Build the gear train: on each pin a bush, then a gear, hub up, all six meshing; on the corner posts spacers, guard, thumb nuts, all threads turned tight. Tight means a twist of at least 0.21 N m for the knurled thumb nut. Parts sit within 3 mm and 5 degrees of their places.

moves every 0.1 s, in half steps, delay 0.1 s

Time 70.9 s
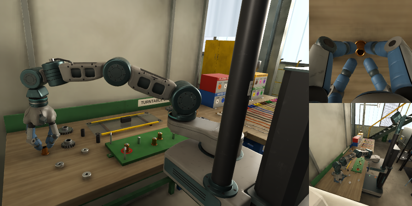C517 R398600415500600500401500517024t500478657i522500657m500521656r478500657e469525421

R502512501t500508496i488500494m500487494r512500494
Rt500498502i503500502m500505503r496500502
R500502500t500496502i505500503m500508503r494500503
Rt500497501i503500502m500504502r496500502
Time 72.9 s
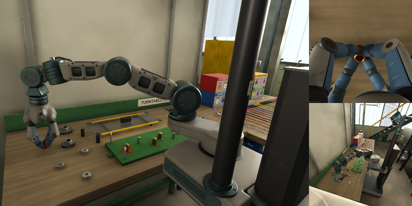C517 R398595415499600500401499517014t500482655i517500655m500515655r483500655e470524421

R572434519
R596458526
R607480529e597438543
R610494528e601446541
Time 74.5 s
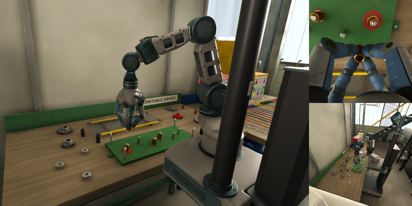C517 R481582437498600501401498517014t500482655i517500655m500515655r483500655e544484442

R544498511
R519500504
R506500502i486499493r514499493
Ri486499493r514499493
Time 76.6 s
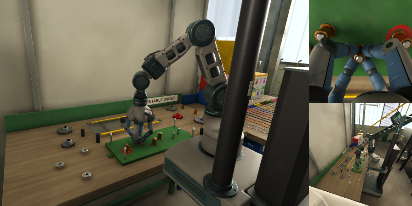C517 R489600439499600500401499517014t500482655i517500655m500515655r483500655e543487442

Rt500506497i489498494m500492496r511498494
R500500500500498500500t500502499i496499498m500497499r504499498
Rt500499500i501500500m500501500r499500500
R500498500t500497500i503500500m500503500r497500500
R500496500t500497500i503500500m500503500r497500500
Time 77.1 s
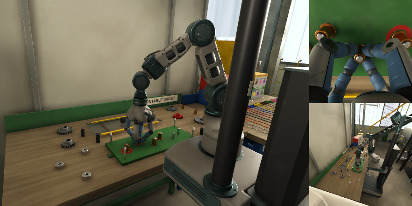C517 R489600439499600500401499516017t500481656i518500656m500516656r482500656e543487442

R500486500500502500500
R502470501i503500500m500504500r497500500
R504442505t500498501i504500501m500505501r496500501
R511424515t500497501i504500501m500506501r496500501
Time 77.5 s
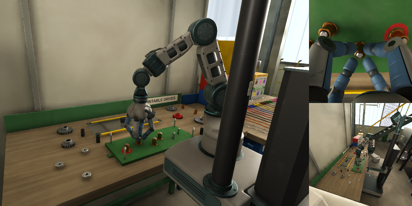C517 R489596439499600500401499517023t500478656i521500656m500520655r479500656e545486442

R532432542i504500501m500505501r496500501
R552456568t500495501i505500501m500506501r495500501
R565478585
R567492589i503500501m500503501r497500501
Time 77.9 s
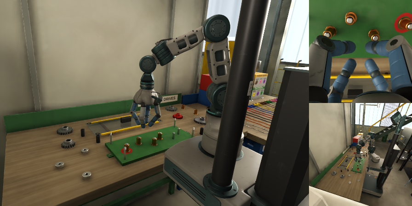C517 R496584449499600500401499517033t500474657i526500657m500526657r474500657e558482444

R569500590
R567500589
R567500589i501500500r499500500
R567500589
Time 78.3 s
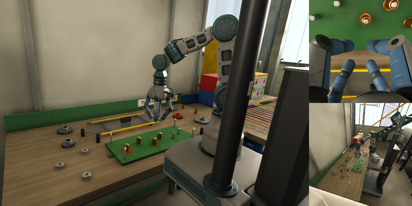C517 R510583468499600499401499517037t500472657i528500658m500528657r472500658e568481446

R569502590
R567500589
R567500589
R567500589
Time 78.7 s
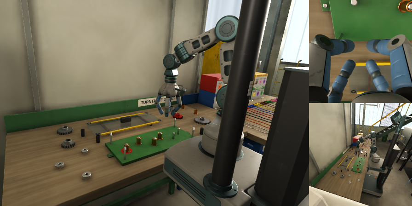C517 R524583486499600499401499517037t500472657i528500657m500528657r472500657e574482448

R567500589
R567500589
R567500589
R567500589e514518539
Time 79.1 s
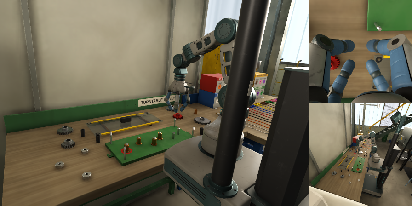C517 R538583505499600499401499517037t500472657i528500657m500528657r472500657e576483454

R567502589e516522543
R568502587
R567500589
R567500589
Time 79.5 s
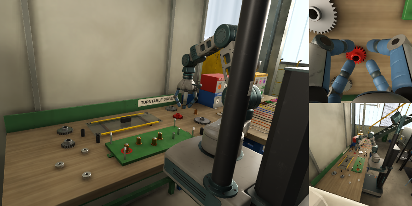C517 R552584523499600499401499517037t500472657i529500657m500528657r472500657e579487463

R567500589
R567502589
R566506588
R564514586
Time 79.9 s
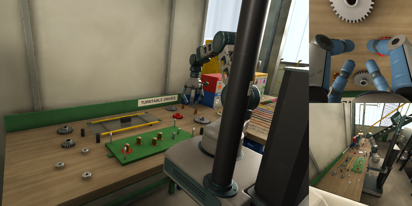C517 R566584542499600499401499517037t500472657i529500657m500528657r472500657e581493475

R558530577
R547544565
R528546540
R510536517
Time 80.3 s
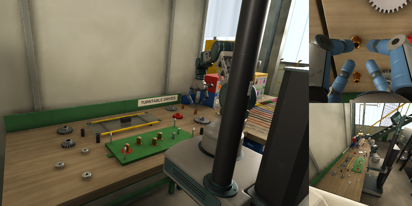C517 R578590557499600499401499517037t500472657i529500657m500528657r471500657e584503488

R500518503
hold
R498502499501500498500
hold
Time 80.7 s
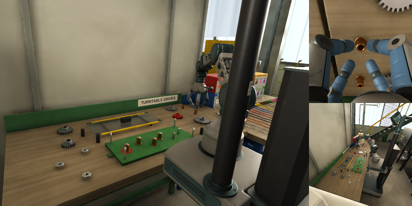C517 R578594558499600500401499517037t500472657i529500657m500528657r471500657e584505490

hold
hold
R500508500t500504500i495500500m500495500r505500500
R500520500
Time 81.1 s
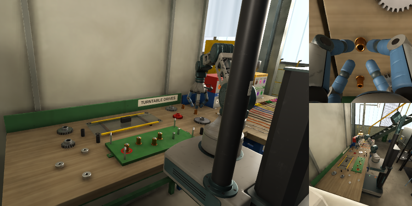C517 R578594558500600500401500517037t500472657i528500657m500528657r472500657e584505490

R501534498t500505500i495500500m500495500r505500500
R501538498t500501500i498500499m500498499r502500499
R500534500t500505498i492500497m500492497r508500497e504516505
R500526500t500502499i496500498m500496498r504500498e503512502
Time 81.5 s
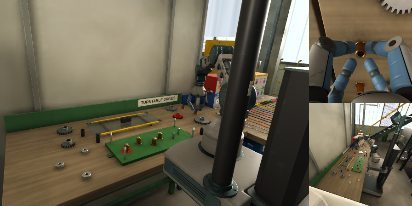C517 R578601558500600500401500517028t500476657i523500657m500523657r477500657e584507492

Rt500506497i490500496m500490496r510500496e503508502
R498504499t500508496i487500494m500487494r513500494
Rt500509496i486500493m500486493r514500493
Rr512500494
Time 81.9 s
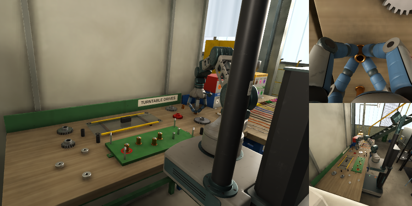C517 R578604558500600500401500517015t500482654i517500655m500516654r483500655e584509492

Ri488500494
Rt500505498
hold
hold
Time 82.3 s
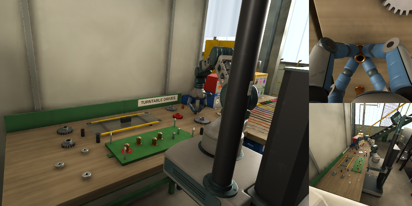C517 R578604558500600500401500517014t500482655i517500655m500516654r483500655e584509492

R500486500m500489495
R500468500
R500442497
R497422490
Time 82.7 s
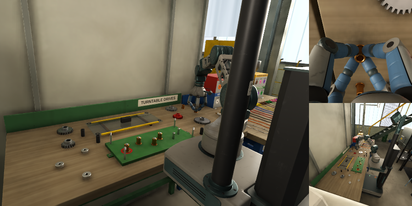C517 R578599558500600500401500517014t500482655i517500655m500516655r483500655e584508491

R484418467
R469432439
R459456415
R456478406
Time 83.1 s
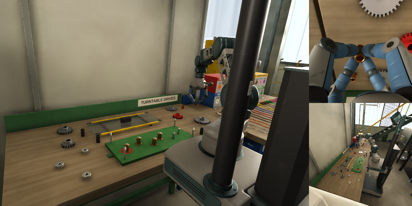C517 R574584549500600501401500517014t500482655i517500655m500516655r483500655e584498483

R453492401498500499500
R453498401
R451500399
R454500399e506476433
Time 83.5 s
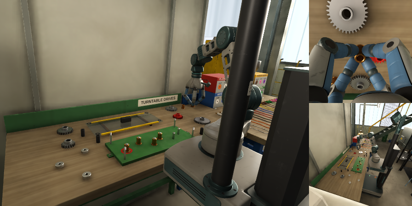C517 R564583529501600501401500517014t500482655i517500655m500516655r483500655e583489467

R454498399
R453498401
R450498401
R450498401
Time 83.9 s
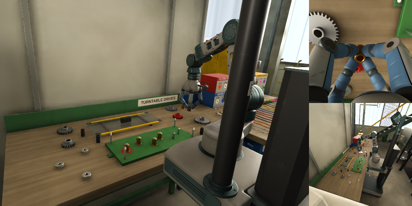C517 R555582508501600501401500517014t500482655i517500655m500516655r483500655e584483453

R453498401
R453498401
R453500401
R451498399
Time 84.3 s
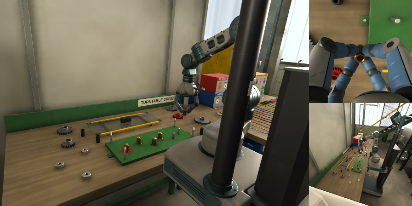C517 R545582488500600501401500517014t500482655i517500655m500516655r483500655e587481442

R451498399
R451498402
R453498406
R458498414
